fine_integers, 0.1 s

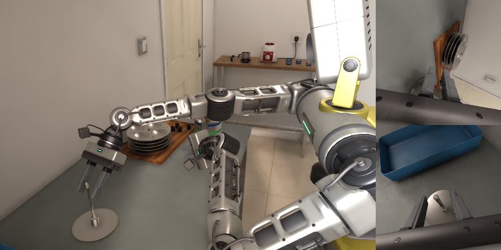R 659 114 118, 28 64 -71, 92 -40 0, 44. L 435 -132 104, 61 -62 -50, 35 -35 87, 14. Base. Camera 302 654 581, 15 -89 -43, -99 -15 -2
65892,11366,11838,-21594,-14099,-8865,4366,43514,-13233,10433,19663,8083,4596,1394,0,0,0

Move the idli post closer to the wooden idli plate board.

65917,11330,11864,-21607,-14097,-8879,744,43520,-13240,10400,19668,8084,4598,1394,-19,-2,2
